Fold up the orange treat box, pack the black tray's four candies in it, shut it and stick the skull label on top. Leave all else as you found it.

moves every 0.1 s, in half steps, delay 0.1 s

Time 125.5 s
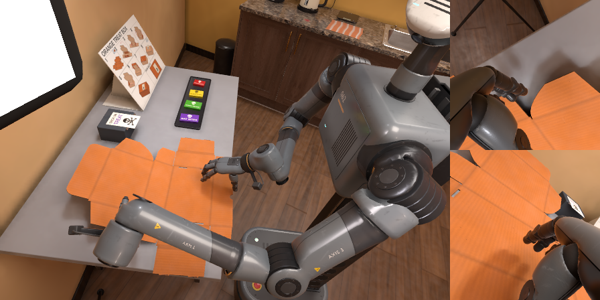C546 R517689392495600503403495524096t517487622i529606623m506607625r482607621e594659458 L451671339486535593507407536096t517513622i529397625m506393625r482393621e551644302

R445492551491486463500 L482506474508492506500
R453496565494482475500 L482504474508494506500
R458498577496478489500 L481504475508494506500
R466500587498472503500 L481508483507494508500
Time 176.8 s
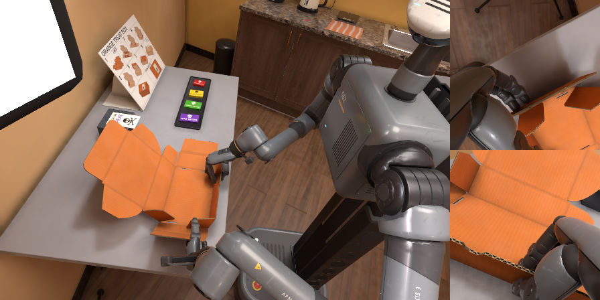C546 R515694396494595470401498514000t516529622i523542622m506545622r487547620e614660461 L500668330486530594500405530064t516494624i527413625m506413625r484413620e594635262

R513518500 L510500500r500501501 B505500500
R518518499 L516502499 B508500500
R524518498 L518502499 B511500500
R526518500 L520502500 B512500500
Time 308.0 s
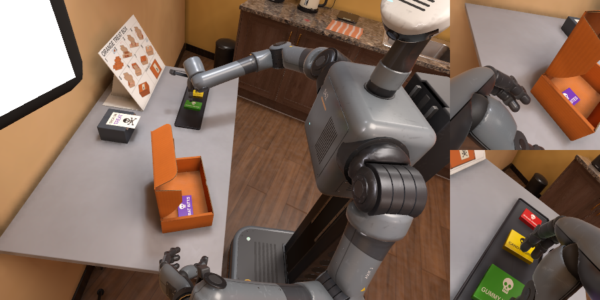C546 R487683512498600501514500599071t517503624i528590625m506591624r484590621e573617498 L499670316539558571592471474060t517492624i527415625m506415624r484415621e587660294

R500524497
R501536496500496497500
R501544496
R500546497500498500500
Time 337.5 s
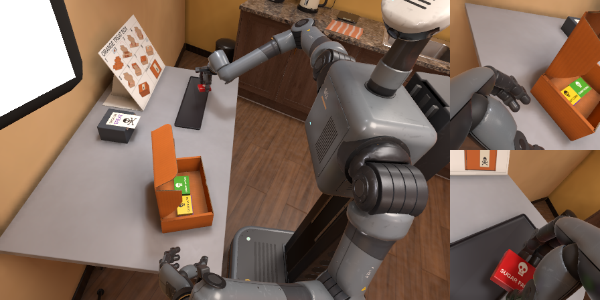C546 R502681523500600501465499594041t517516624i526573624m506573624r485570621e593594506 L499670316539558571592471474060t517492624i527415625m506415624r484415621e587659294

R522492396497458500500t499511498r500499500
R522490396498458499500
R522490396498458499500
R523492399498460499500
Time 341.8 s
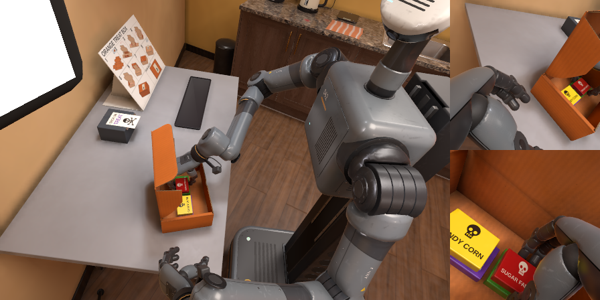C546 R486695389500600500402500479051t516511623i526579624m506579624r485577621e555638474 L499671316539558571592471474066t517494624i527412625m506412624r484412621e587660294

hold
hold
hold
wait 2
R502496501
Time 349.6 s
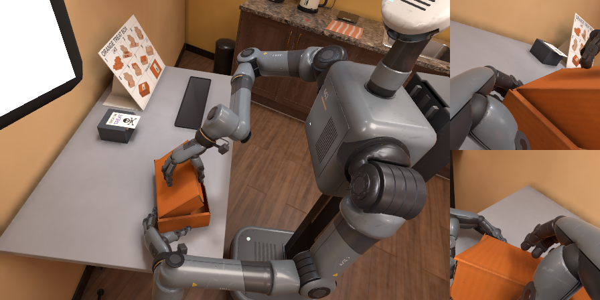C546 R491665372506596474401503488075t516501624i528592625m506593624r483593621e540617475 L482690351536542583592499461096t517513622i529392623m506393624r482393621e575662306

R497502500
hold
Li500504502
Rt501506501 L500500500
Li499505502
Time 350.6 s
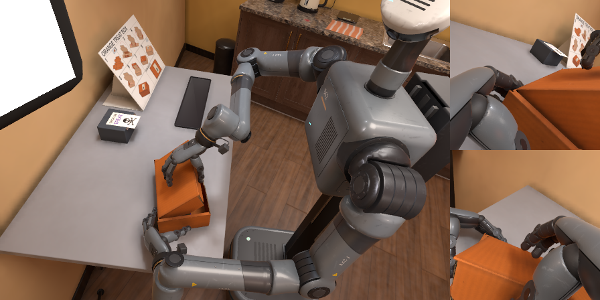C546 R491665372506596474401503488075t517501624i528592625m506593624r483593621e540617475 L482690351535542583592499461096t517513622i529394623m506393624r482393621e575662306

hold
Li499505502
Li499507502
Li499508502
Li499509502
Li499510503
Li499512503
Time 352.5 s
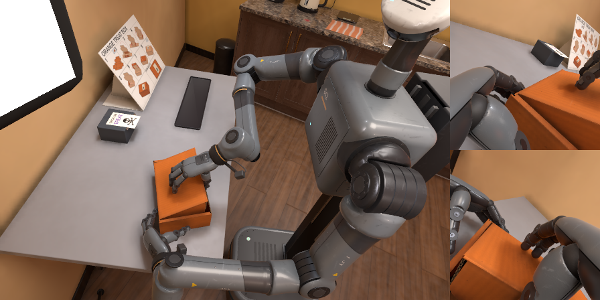C546 R495674371479598495405478479078t516498623i528593624m506593624r483593621e540623470 L481690351535542584593499462096t517513622i529399625m506393624r482393621e575662306

R500510500t502516501
hold
hold
hold
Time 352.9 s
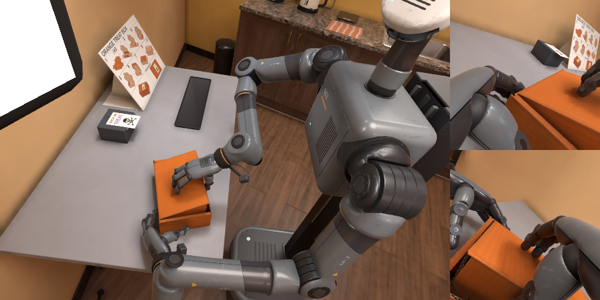C546 R496676372476597494405475479075t516501624i528593624m506593624r483593621e540624470 L481690351535542584593499462096t517513622i529399625m506393624r482393621e575662306

hold
hold
Rt503512500
hold
hold
hold
Rt503511501
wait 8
Rt503511501
hold
Rt503510501
Rt503511502
hold
hold
hold
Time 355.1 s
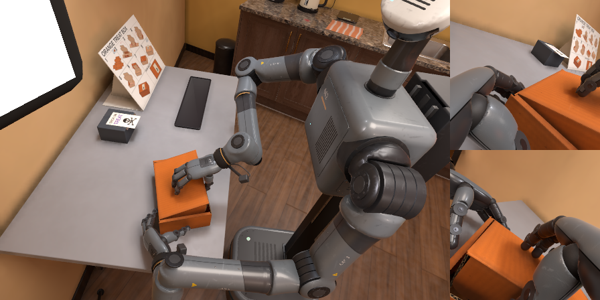C546 R496676372476597494406475478076t517500624i528593624m506593624r483593621e540624470 L481690351535542584593499462096t517513622i529399625m506393624r482393621e575662306

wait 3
Rt502511500
hold
R495500494501500496500
R497502490504498488500
R500502487506496479500e481484485
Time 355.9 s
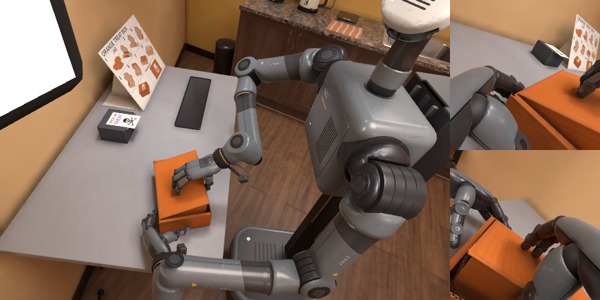C546 R496676371481598496405480477075t517501624i528593624m506593624r483593621e539623469 L481690351535542584593499462096t517513622i529399625m506393624r482393621e575662306

R504504485506496472500e478480483
R506510489508496466500m500498501
R504518495510498465500t501510501m500496502
R501524496507498468500i500497501m500494502
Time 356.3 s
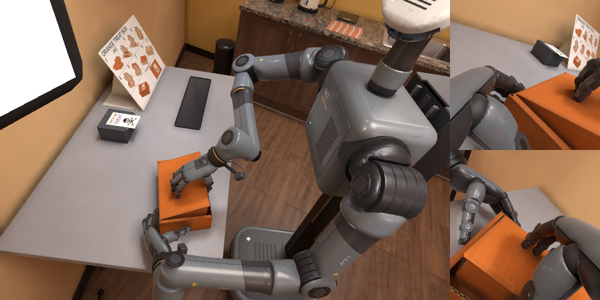C546 R498675370501600500403501476082t519499624i528596624m506599623r483593621e535619466 L481690351535542584593499462096t517513622i528401625m506393624r482393621e575662306

R501526496506498472500m500492502
R501526496504498478500t499509501i500495501m500495502r500499500
Rt498513501i499492501m500494502r500496500
Rt499510501i499492501m500496501r500501500
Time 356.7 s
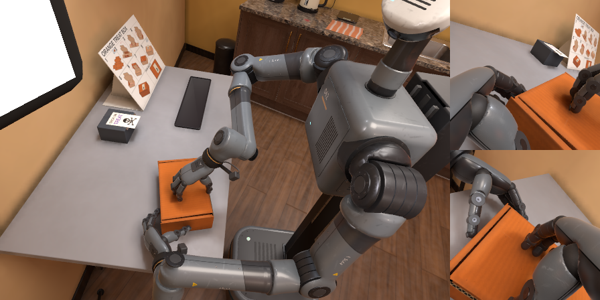C546 R498678369509600502403509476069t518506624i528591625m506593624r483592621e534619464 L481690351535542584592499462096t517513622i528405626m506393624r482393621e576662306

Rt499494499i500501500m500500501r500501500
Ri500504499 Li500503500
R503508500501498496500i501506499
Ri500503499
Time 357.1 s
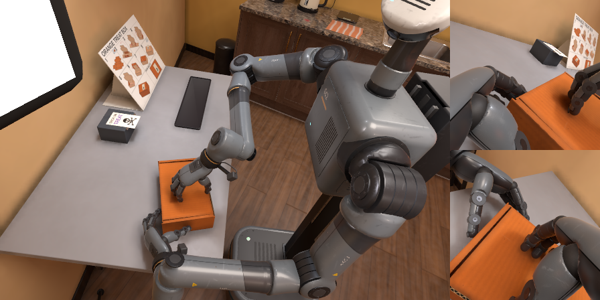C546 R498678369510599503404510475074t517502624i528593624m506592624r483593621e534619464 L482690351535542583592499461096t517513622i528405626m506393624r482393621e575662306

Li500503501
R503510500i500499500m500502500
hold
Rm500502501 Li500501500
Rm500502501 Li500499499
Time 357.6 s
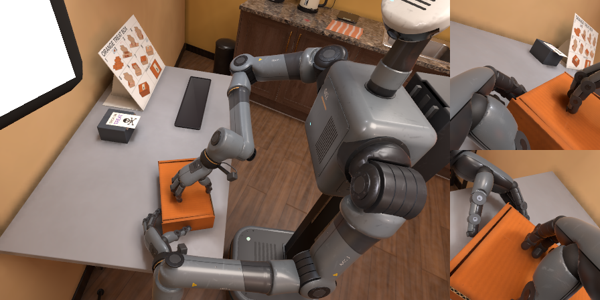C546 R498678369510599503404510475076t517500623i528593624m506592624r483593621e534619464 L482690351536542583592499461096t517513622i528405626m506393624r482393621e575662306

hold
Li500500501
Rm500503501 Li500501501
hold
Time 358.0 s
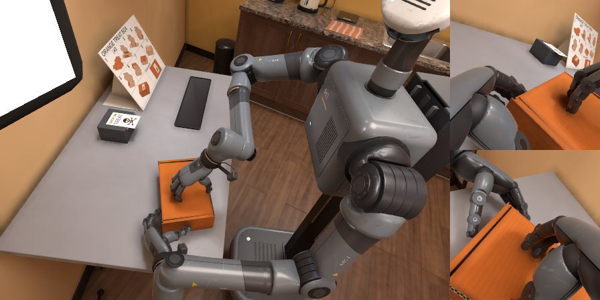C546 R498678369510599503404510475076t517500623i528593624m506593624r483593621e534619464 L482690351536542583592499461096t517513622i528403626m506393624r482393621e575662306

Rm500503502 Li500499499
Li500496498
Li501493497
Li501491497
Li501490496
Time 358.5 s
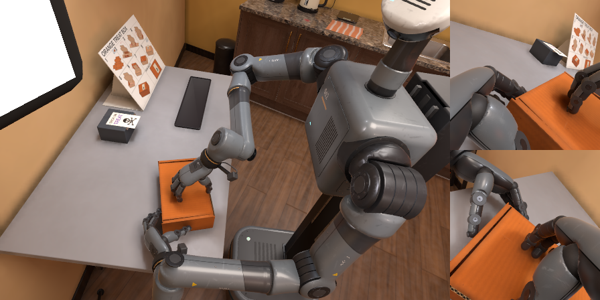C546 R498678369510599503404510475076t517500623i528593624m506593625r483593621e534619464 L482690351536542583592499461096t517513622i528403626m506393624r482393621e575662306

Li501491497
hold
Rm500504501
hold
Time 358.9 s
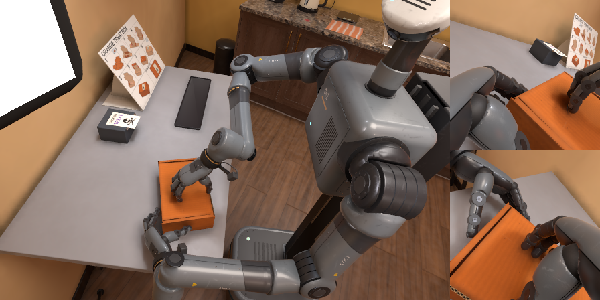C546 R498678369510599503404510475076t517500623i528593624m506593625r483593621e534619464 L482690351536542583592499461096t517513622i529397624m506393624r482393621e575662306

Li500497499
hold
hold
hold
Rm500504500
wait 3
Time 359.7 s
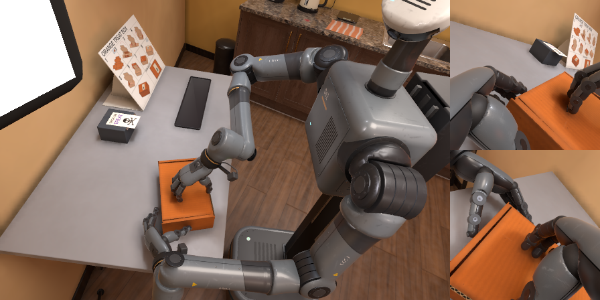C546 R498678369510599503404510475076t517500623i528593624m506593625r483593621e534619464 L482690351536542583592499461096t517513622i529395624m506393624r482393621e575662306

Rm500504501
hold
hold
hold
hold
hold
hold
hold
hold
hold
hold
Rm500504502
hold
hold
hold
hold
Rm500505501
hold
hold
Rm500505500
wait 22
Rm500504501
R500506500t500505500i499494500m500497500r500497500 L498502496t500489502i500504501m500505500r500504500
R500494500t500511500i499488500m500490500r501491500 L496502489t500488502i499505501r500505500
R499478502t500512500i499486500m500488500r501489500 L494498478m500505500
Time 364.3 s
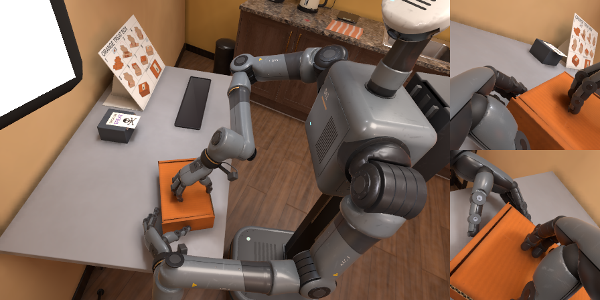C546 R499678369511599503404511475068t517505624i527587624m506591625r484589621e534619464 L482690350536542583592499461090t517505623i528400625m506397624r482397621e575662306

R495456506500500500500t500512500i499487500m500488500r501489500 L494494465t500494500i500502499m500505500r500504500
R491450518499500504500t500511500i499488500m500488500r501489500 L498486453t500495500m500505500r500504500
R483462538497502510500t500510500i499490500m500488500r501488500 L504470442t500495500m500505500r500504500
R476476554496502515500t500509500i500496500m500493500r500495500 L509454433t500494500i500502499m500505500r500504500
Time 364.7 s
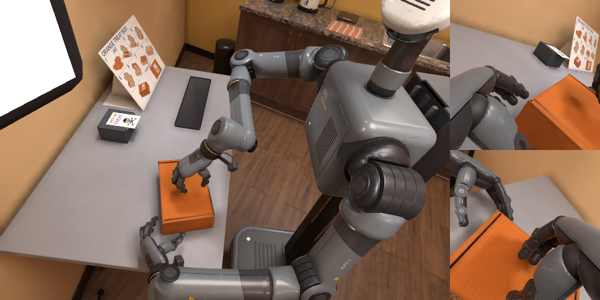C546 R496669374507600502403507475038t517518624i526572624m506575625r485575621e535615469 L481686340536542583592499461079t517498623i528403625m506402624r483402621e574661301

R471486564495502519500t500502500i500497500m500495500r501494499e533482558 L514442430t500493500i500505500m500505500r500504500
R467490568495502519500t500502500m500497500 L517436432497502500500t500494500i499505500m500505500r500504500
R468494571495504519500m500499500r500497500 L517440442494504505500t500495500i499505500m500505500r500504500
R468494571494504521500t501510498i500494499m500497499 L515452458489508514500t500496500i500505500m500505500r500504500
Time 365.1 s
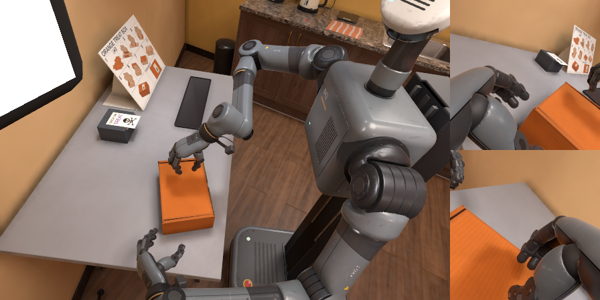C546 R489666389493600498403492477031t517522624i526569624m506570625r485570621e544611482 L484673325535545582592500460066t517491624i528408625m506408624r483406621e576658293

R468492571495504519500t500502500i500500501m500499500 L512464479482514524500t500496500i499505500m500505500r500504500
R469488572497506518500t500507499i500497500m500497500e544480541 L508476499475518529500i499505500m500505500r500504500
R469484572497506518500t499497501i500503501m500500501e545476540 L507482508471522531500t500497500i500505500m500505500r500504500
R472482569498506516500i500502500m500501500e544482534 L507486511472522534500t500497500i500505500m500505500r500504500
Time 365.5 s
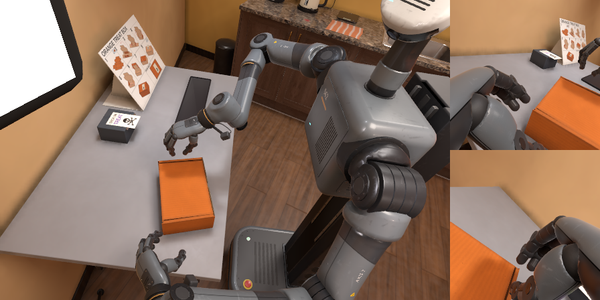C546 R481663404478598496404478481023t517528623i525567625m506568625r485569621e555608492 L486668323534566568585511448056t517487623i527415625m506414624r484411621e576656289

R473482570498508516500e544480531 L510486510470522535500t500497500i500505500m500505500r500504500
R473482570498510516500e542482527 L511486511470520535500t500497500i500505500m500505500r500504500
R471482571498508516500e540482523 L509486512470520535500t500497500i500505500m500505500r500505500
R471482571498508516500e538478522 L509488512470522535500t500497500i500505500m500505500r500505500
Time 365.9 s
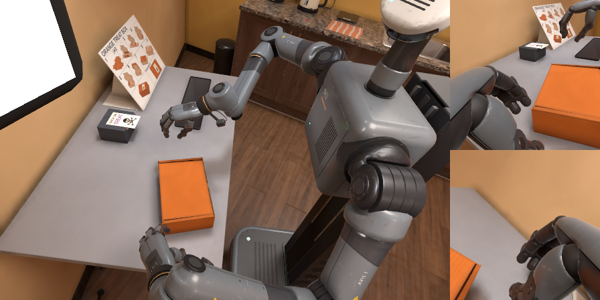C546 R475659420467594496407466488028t517525624i526569625m506569624r485569621e564603499 L487666324521586546571518432047t517484624i527420625m506420624r484416621e578655286

R472482572498508516500 L510488510470522535500t500497500i500505500m500505500r500505500
R472480569498508516500 L511488511472520534500t500497500i500505500m500505500r500505500
R474482566498508516500 L511488511472520534500t500497500i500505500m500505500r500505500
R477486556499506514500 L508490509475518529500t500497500i500505500m500505500r500505500
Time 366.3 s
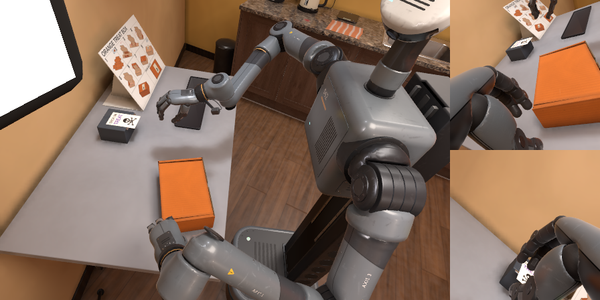C546 R469655436455589497411455494028t517525624i526569625m506569624r485569621e572600502 L489663326502597523553518417038t517481624i526426625m506426624r485422621e581653283

R484490541500506510500 L507494508484512521500t500497500i500505500m500505500r500505500
R489494524 L504496505490506513500t500496500i500505500m500505500r500506500
R494498511 Lt500496500i500505500m500505500r501506500
R499498502499500502500 Lt500496500i500505500m500505500r501506500
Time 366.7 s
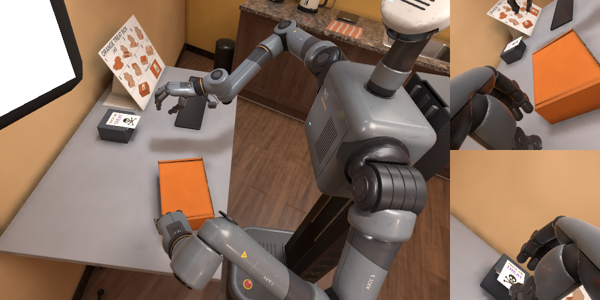C546 R466653442451587498413451496028t517525624i526569625m506569624r485569621e575599503 L490662326492599514546516413028t517477624i525432625m506433624r485429621e583653282

R500498500 Lt500496500i500505500m500505500r501506500
Lt500496500i500505500m500505500r501506500
Lt500496500i500505500m500505500r501506500
Lt500496500i500505500m500505500r501506500
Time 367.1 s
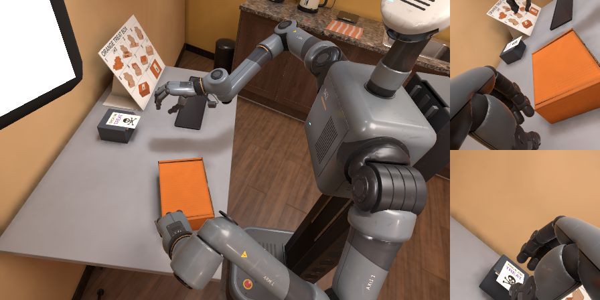C546 R466653442451587497413451496028t517525624i526569625m506569624r485569621e575599503 L490663326492599514546516413017t517473624i525438625m506439625r486436621e583653282

Lt500495500i500505500m500505500r501506500
Lt500495500i499505500m500505500r501506500
Lt500495500i499505500m500505500r501506499
Lt500495500i499506500m500505500r501506499
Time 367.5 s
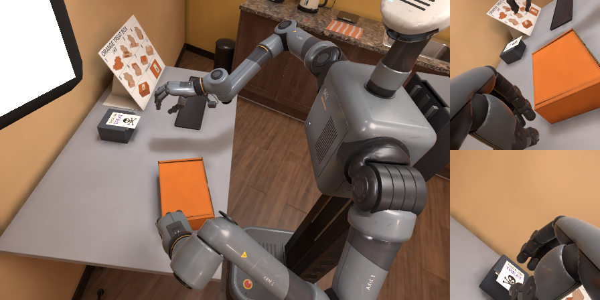C546 R466653442451587497413451496028t517525624i526569625m506569624r485569621e575599503 L490663326492599514546516413006t517467624i524444625m506445625r487443621e583653282

Lt500495500m500504500r500505500
Lt500495500m500503500
R501502498501500498500 Lt499495500
R502510497501496496500 Lt499495500
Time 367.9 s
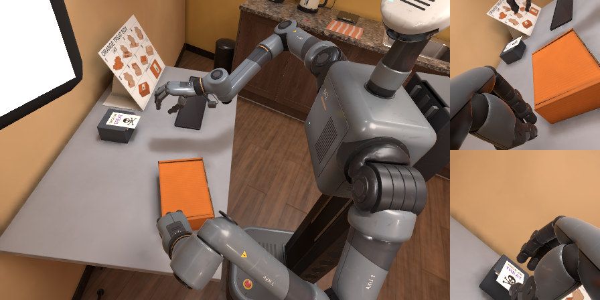C546 R466653442451587498413451496028t517525624i526569625m506569624r485569621e575599503 L490663326492599514546516413000t517462624i524448625m506449625r487448621e583653282

R502520494502492491500 Lt500493498i500505498m500502499
R503532490501488486500 Lt502483493i499510495m500505497
R505540484501482483500e491510495 Lt503481492i499512495
R509546479499476482500e495518496 Lm500505497
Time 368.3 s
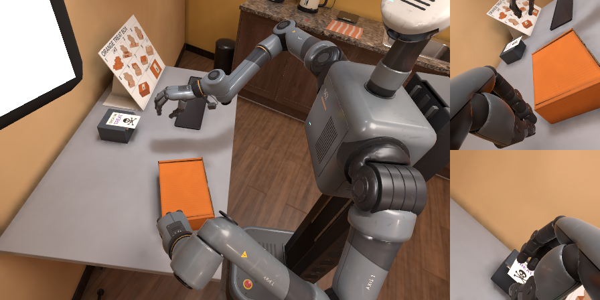C546 R467660439460592494409460487028t517525624i526569625m506569624r485569621e573600502 L490663326492599514546516413000t516457623i524449624m506450624r487448621e583653282

R512550471497472480500e494522495 Lt502491497i499506498m500502499
R514548465493468482500e492522494 Lt501500499i500501499m500500501
R513544460488464486500e489524491
R511538456482462491500e489522491
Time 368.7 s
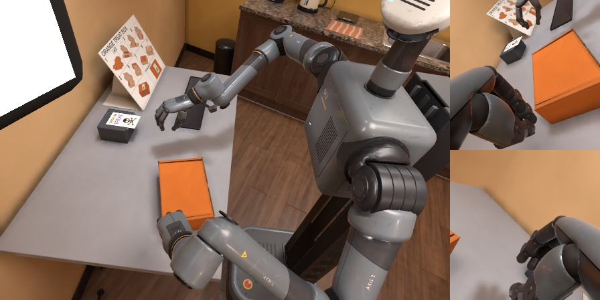C546 R470671431476595481410471467028t517525624i526569625m506569624r485569621e571605501 L490663326492599514546516413000t516459623i524448624m506449625r487448621e583653282

R508528453477462500500e487524490 Lt500498499m500500499
R501516456473466509500e489528489 Lm500500499
R492506461469472517500e490528487
R482496468469482527500e488528486 Lm500501500
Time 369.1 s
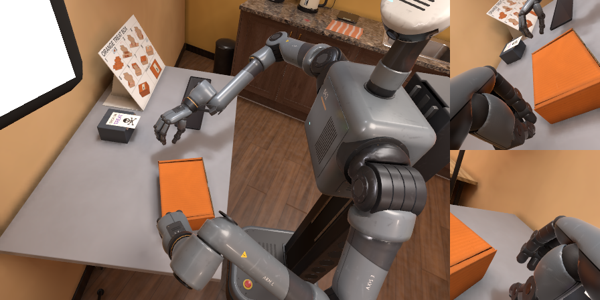C546 R470674421478587457423457452028t517525624i526569625m506569624r485569621e568611499 L490662326492599514546516413000t516460622i524448624m506449624r487448621e583653282

R473490479469492534500e491532485
R462486493469506540500e491532485
R454488510473518542500e492532484
R451492528479530540500e491530483 Li500502500
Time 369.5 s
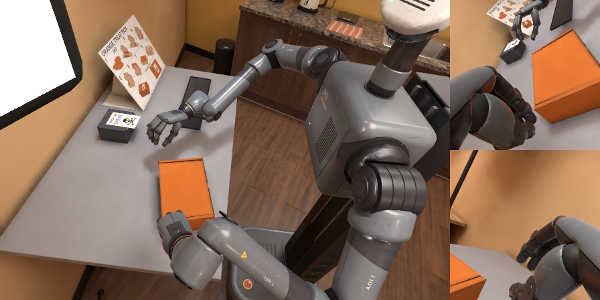C546 R462671418454566440440428467028t517525624i526569625m506569624r485569621e566617495 L490663326492599514546516413000t516460622i524448624m506450624r487448621e583653282

R450498545486542537500e492528484
R454508556493548532500e493528482
R463518565499552524500e495526484 Lt501497500
R469524570505554516500e494522485
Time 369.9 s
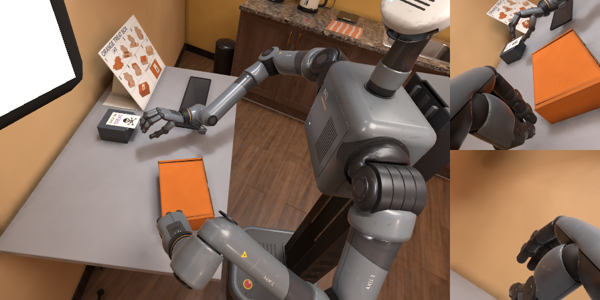C546 R451672431422547458452413491028t517525624i526569625m506569624r485569621e564623491 L490662326492599514546516413000t516460623i524449625m506450624r487448621e583653282

R479530570508552509500e495520486
R488534564509548505500e495518486
R496534558510544500500e497518488
R500530548510536497500e497514490 Li500503499
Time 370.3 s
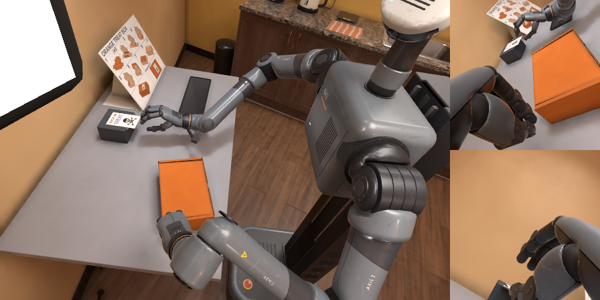C546 R447679447411545493455411502028t517525624i526569625m506569624r485569621e563627489 L490663326492599514546516413000t516460623i524448625m506450624r487448621e583653282

R503524535508526496500e496506495
R504516524506518495500e494504495
R503508512504510498500
Li500502499
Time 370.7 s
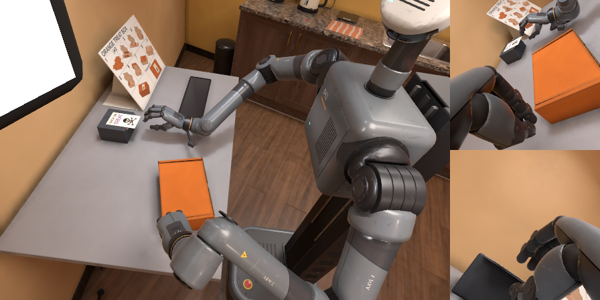C546 R448683453412547508453412504028t517525624i526569625m506569624r485569621e563628488 L490663326492599514546516413000t516460623i524449625m506450624r487448621e583653282

R500500500
hold
hold
R477502497
R454506497500498500500
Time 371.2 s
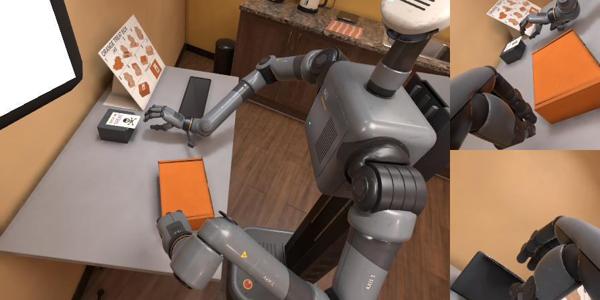C546 R446683453412547508454412504028t517525624i526569625m506569624r485569621e561629486 L490662326492599514546516413000t516460623i524448625m506450624r487448621e583653282

R444506497
R444504500
R459502501
R473500502
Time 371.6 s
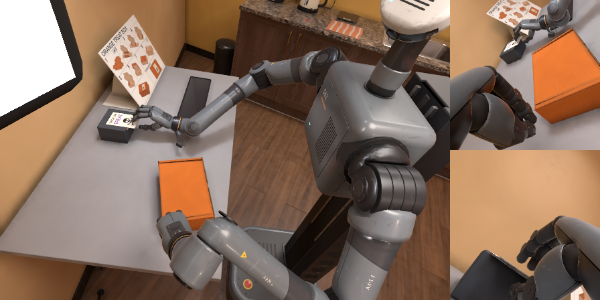C546 R435684453412547507453412504028t517525624i526569625m506569624r485569621e555631480 L489663326492599514546516413000t516460623i524448625m506450624r487448621e583653282

hold
hold
R500500500 Lt501497499
hold
Rt500503500i500497500m500498500r500497500
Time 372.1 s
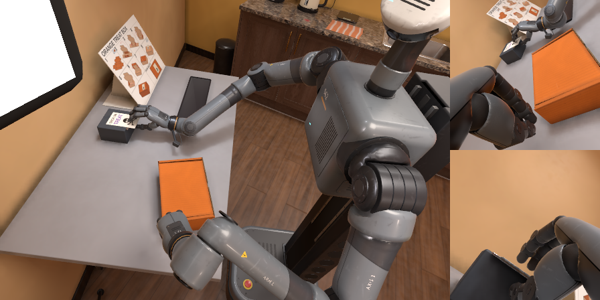C546 R433684453412547507453412504028t517525624i526569625m506569624r485569621e554632478 L490663326492599514546516413000t516459623i524448625m506450624r487448621e583653282

Rt500506500i499494500m500495500r501494500
hold
Rt500505500i499494500m500495500r501494500
Rt500505500i499494500m500495500r501494500
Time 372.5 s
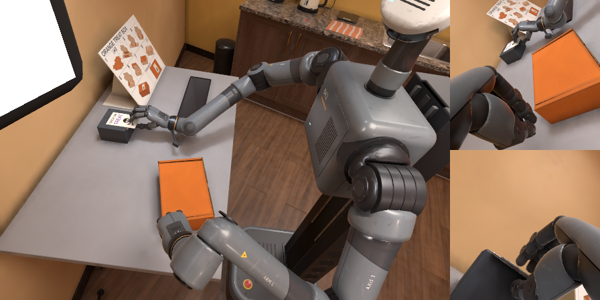C546 R433684453412547507453412504017t517530624i525563625m506564624r486563621e554632478 L490663326492599514546516413000t516459623i524448625m506450624r487448621e583653282

Rt500504500i499494500m500495500r501494500
Rt500505500i499494500m500495500r501494500
Rt500505500i500498499m500495500r501494500
Rt500505500i500499499m500495500r501494500
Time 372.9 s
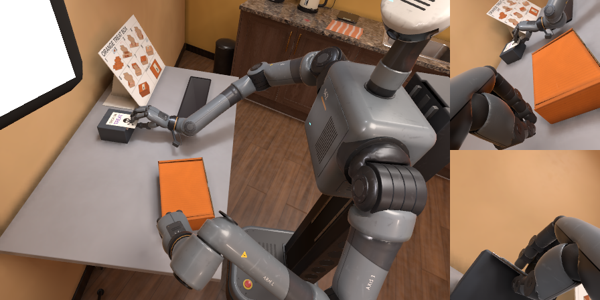C546 R433684453412547507454412504006t517536624i524558625m506559625r487556622e554632479 L490663326492599514546516413000t516459623i524448625m506450624r487448621e583653282

Rt500505500m500495500r500498499
Rt500505500m500500499
Rt501504499i500498500m500499499r500497499
Rt501506497i500496499m500497498r500498499
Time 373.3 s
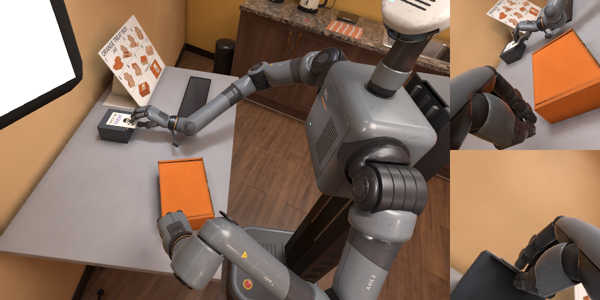C546 R433684453412547508454411504003t517539624i525558625m506558625r487556621e554632479 L490663326492599514546516413000t516459623i524448625m506450624r487448621e583653282

Rt501506497i500495498
Rt501508497i499494498m500494498r500497499
Rt501508497i499494498r500498499
R502498501t501509497 L500500500
